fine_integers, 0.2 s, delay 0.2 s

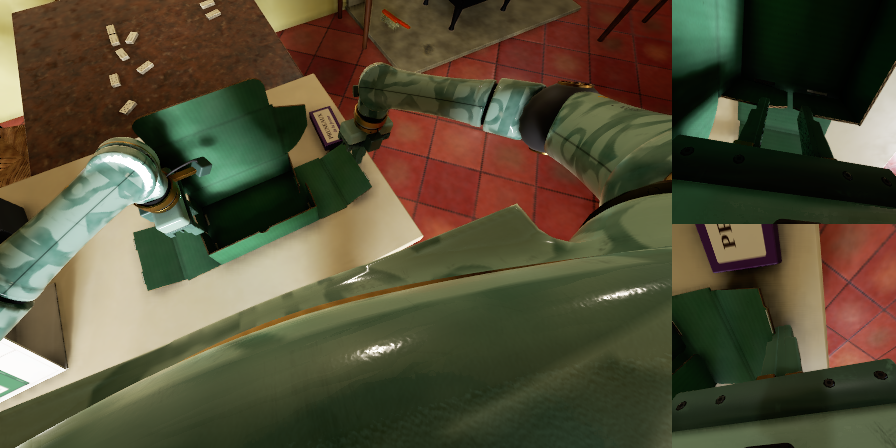R 476 -232 28, -1 15 -99, 10 -98 -15, 0. L 430 165 78, 6 -1 -100, -100 -6 -6, 35. Base. Camera 97 -22 628, 36 -14 -92, -38 -93 0
47626,-23223,2767,-29862,-1449,16,0,43025,16462,7780,-22580,21377,-830,3490,0,0,0

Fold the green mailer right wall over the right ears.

47512,-20606,5388,-27189,-1350,278,0,42811,16568,6152,-22733,21524,-366,3582,-2,0,2
